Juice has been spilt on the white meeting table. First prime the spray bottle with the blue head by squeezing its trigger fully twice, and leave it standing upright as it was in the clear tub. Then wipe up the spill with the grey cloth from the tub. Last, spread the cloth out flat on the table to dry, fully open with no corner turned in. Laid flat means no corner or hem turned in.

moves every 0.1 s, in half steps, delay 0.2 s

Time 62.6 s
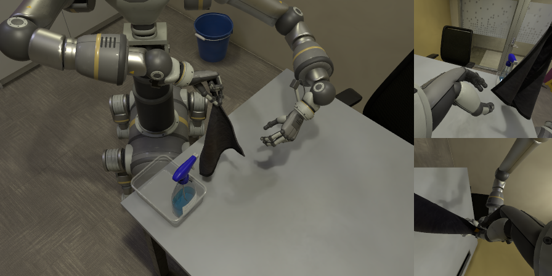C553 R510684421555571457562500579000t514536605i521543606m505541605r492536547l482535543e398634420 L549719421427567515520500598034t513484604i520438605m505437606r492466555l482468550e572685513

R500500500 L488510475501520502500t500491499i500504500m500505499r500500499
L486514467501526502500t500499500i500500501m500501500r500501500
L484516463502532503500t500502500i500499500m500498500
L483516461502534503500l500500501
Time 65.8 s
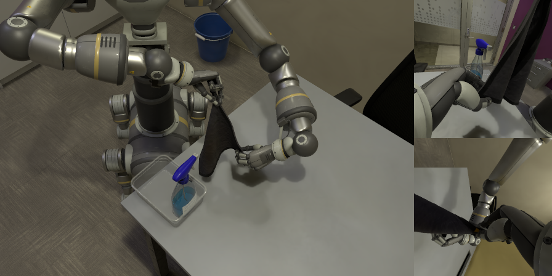C553 R510684421555571457562500579000t514536605i521543606m505541605r492536547l482535543e398633420 L531734414446562557572499569007t513472604i520452605m505452605r492467555l482467550e558696479

Li500505499m500505500
Lt499496500i500505499m500505500
Lt499495500i500505499m500505500
Lt500494500m500505500
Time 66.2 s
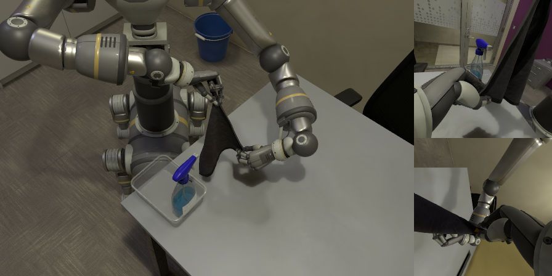C553 R510684421555571457562500579000t514536605i521543606m505541605r492536547l482535543e398633420 L531734414446562557572499569001t513470605i521457606m505457605r492467555l482467550e558696479

Lt500496499i499503499m500502499
Lt501481493i496509496m499510494r500499499l500500499
Lt503467485i493515493m497516490r500500498l500500498
Lt505460477i492519490m498520487r500500497l501500498
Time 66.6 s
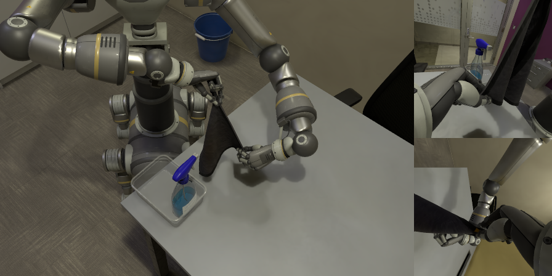C553 R510684421555571457562500579000t514536605i521543606m505541605r492536547l482535543e398634420 L531734414446562557572499569000t513471606i521459605m506458607r492467555l482467550e558696479

Lm499517489l501500498
Lr500500498l501500498
Li492518490r500500498l500500498
Lr500500498l500500498
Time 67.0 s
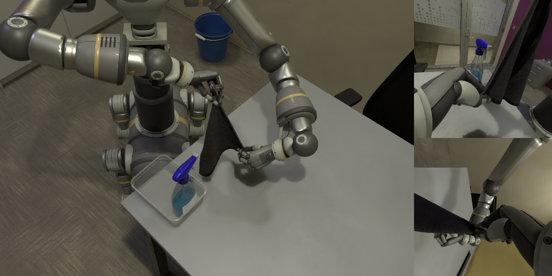C553 R510684421555571457562500579000t514536605i521543606m505541605r492536547l482535543e398634420 L531734414446562557572499569000t513469605i521460605m505462605r492466552l483467548e558696479

Lr500500498l500500498
Lm497517488r499500498
Lr499499498l500500498
hold
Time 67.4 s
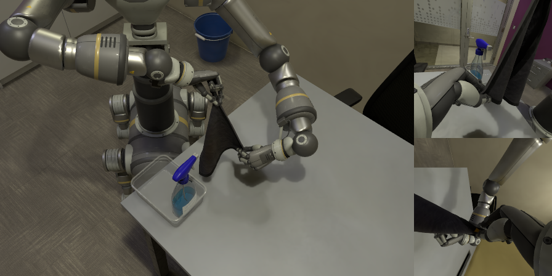C553 R511684421555571457562500579000t514536605i521543606m505541605r492536547l482535543e398634420 L531734414446562557572499569000t513468605i521459605m505462605r492467550l482467545e558696479

Lr500499499l500499499
Lr500499499l500499499
R502498499498502501500 L513492502495494496500e516490516
R504496500497504499500 L529482507492484491500r500499499l500499499e532482540
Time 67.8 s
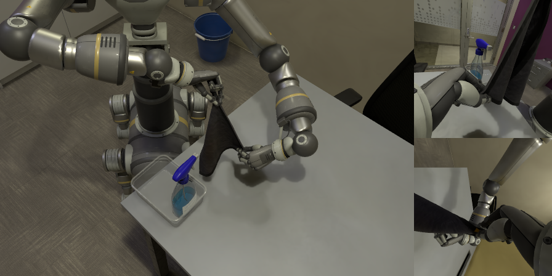C553 R511684421555571457562500579000t514536605i521543606m505541605r492536547l482535543e398634420 L531734414446562557572499569000t513468605i521459605m505462605r492466548l482466544e558696479

R509496500496504498500 L541474511489480488500r500499499e538478554
R510498497496506498500 L542472513486478487500
R509498492497506499500 L543472510486476487500
R512498493496506500500 L544470509487474485500r500499500
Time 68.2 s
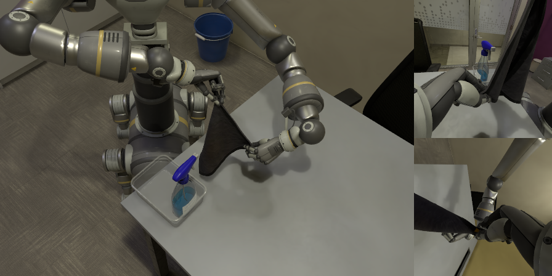C553 R512683421555570453564501577000t514536605i521543606m505541605r492536547l482535543e399630420 L538730416445569546564500577000t513468605i521459605m505462605r492465547l482465543e563693486

R515498489495506498500 L547470510487474485500
R516498488495506498500e516500500 L547470510485474486500
R517500486496508498500e512512498 L546472508484472484500
R518500483496508498500e511520496 L546472508484472484500
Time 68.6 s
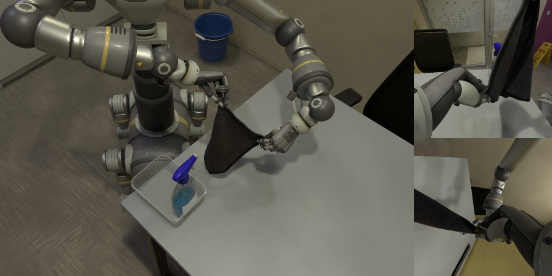C553 R515683418553568449568503574000t514536605i521543606m505540605r492536547l482535543e403625421 L548724417446580527547502588000t513468605i521459605m505462605r492464547l482465543e571686499

R519500485495508498500 L546472508484472484500
R522502483493510499500 L545472507484472484500
R525504479492510498500 L547472506483472482500
R527506475494512497500 L547472506483470482500
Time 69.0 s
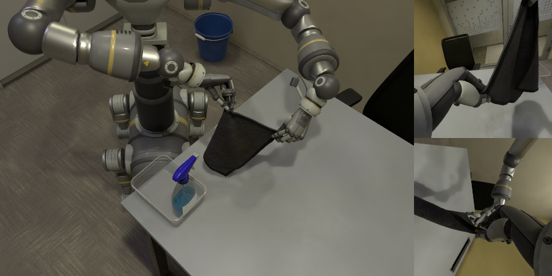C553 R519683415550565443572505569000t514536605i521543606m505540605r492536547l482535543e406629420 L558718418453588506528509596000t513468605i521459605m505462605r492464547l482465543e576678513

R530512472492512498500 L545470502483470482500
R534514467492512498500 L546472499483470482500
R538518465491514496500 L545474498484472484500
R537520463491514496500 L543478499484472484500
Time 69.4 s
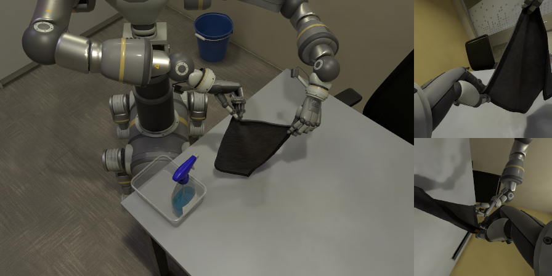C553 R525685409546561435578507562000t514536605i521543606m505540605r492536547l482535543e411636420 L569712418467593484508519598000t513468605i521459605m505462605r492464547l482465543e576676523

R537520463489514497500e536560507 L540484498483472482500
R538520465489514497500e536570512 L536490498484472484500
R536526466491514496500e537570516 L534496495486472483500
R533528465491514496500e540560518 L533500493486472483500
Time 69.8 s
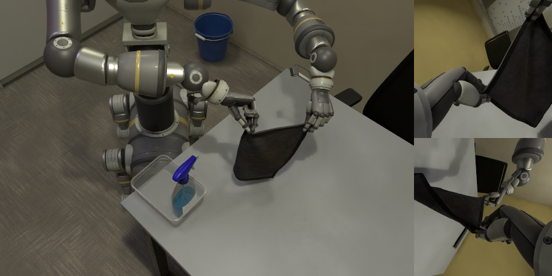C553 R533689400540555427584509553000t514536605i521544606m505540605r492536547l482535543e419647420 L579707417484593467491532594000t513468605i521459605m505462605r492464547l482465543e573679530

R533534465490514499500 L529502490484472484500
R534538467490514499500 L528504489484474484500
R532540468491514496500 L529504486487476485500
R531542466491514496500 L525506483487476485500
